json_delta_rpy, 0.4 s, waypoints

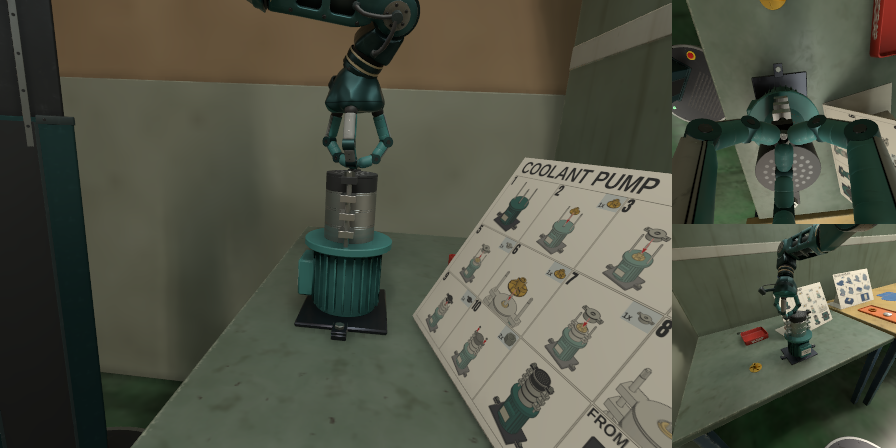R 380 418 230, 2 5 -100, 100 4 2, 9, tips 0 -13 136, 11 7 136, -10 6 136. Base. Camera 811 -70 287, -67 70 -23, 71 70 5

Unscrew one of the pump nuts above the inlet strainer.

{"arm": {"position": {"x": -0.7, "y": -0.9, "z": 0.3}, "rotation": {"roll": -2.0, "pitch": 1.2, "yaw": -18.9}, "grip": 0.11, "thumb": {"thumb_x": 0.0, "thumb_y": -2.8, "thumb_z": -0.5}, "index": {"index_x": 3.3, "index_y": 1.7, "index_z": -0.5}, "middle": {"middle_x": -2.4, "middle_y": 1.2, "middle_z": -1.0}}, "base": {"forward": -0.1, "left": 0.0, "turn_left": 0.0}}
